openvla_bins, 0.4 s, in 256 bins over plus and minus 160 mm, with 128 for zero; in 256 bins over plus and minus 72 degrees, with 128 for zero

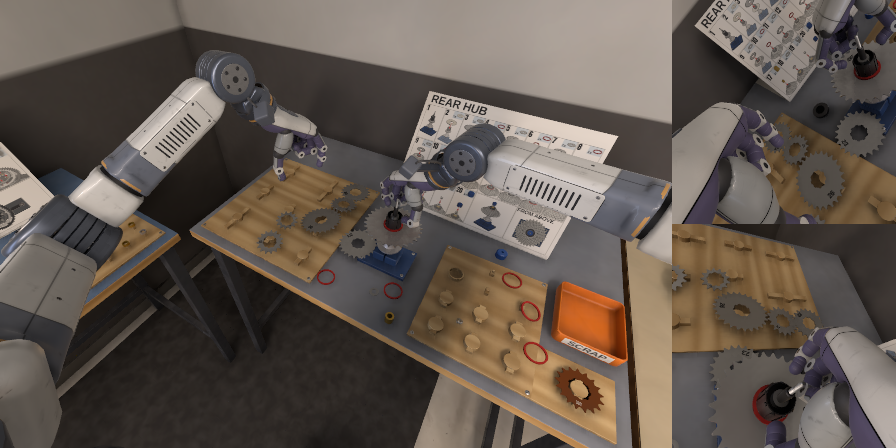R 126 -19 657, -15 78 61, -42 -61 67, 30, tips 16 15 107, 16 79 108, 6 43 74, -10 40 66, -21 39 59. L -71 -116 642, 1 72 69, -86 37 -37, 49, tips 16 -2 124, 15 -89 124, 6 -44 75, -10 -40 67, -21 -39 60. Base. Head 13 45. Camera 596, 0 -70 -71

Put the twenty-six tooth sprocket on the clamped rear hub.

152 107 87 133 128 126 81 128 128 128 128 128 128 128 128 128 128 128 128 128 128 128 136 164 177 122 97 95 75 129 119 116 128 136 118 128 128 128 128 128 128 128 128 128 128 128 128 128 128
